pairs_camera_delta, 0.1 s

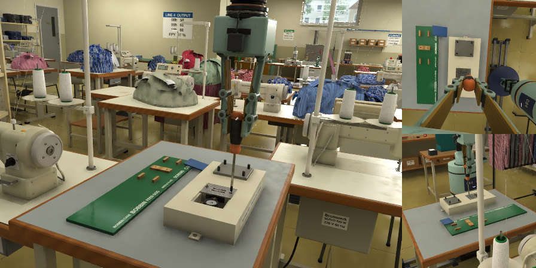R 85 -22 769, -5 96 28, 89 17 -42, 32. Base. Camera 417, 5 -96 -28

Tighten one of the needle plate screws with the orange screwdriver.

position x=+0 y=+0 z=-1 rotation rx=+1.1 ry=-20.1 rz=-5.8 grip=-32
